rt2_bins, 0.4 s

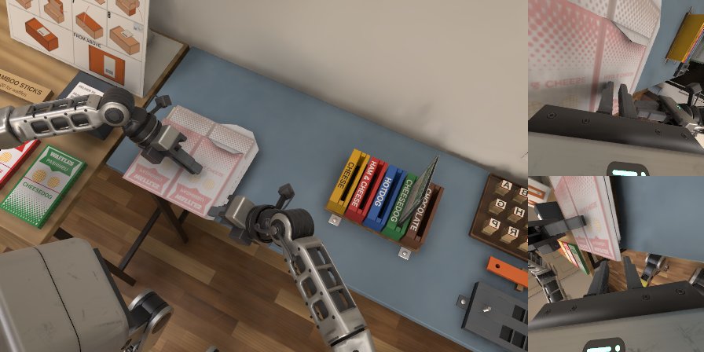R 421 33 53, -17 72 -67, 15 -65 -74, 27. L 471 156 43, 18 -67 -72, 16 -71 69, 11. Base. Camera 254 -224 906, 32 26 -91, 63 -77 0

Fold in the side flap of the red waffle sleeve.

0 124 140 116 128 128 126 193 128 128 128 128 128 128 225 128 128 128
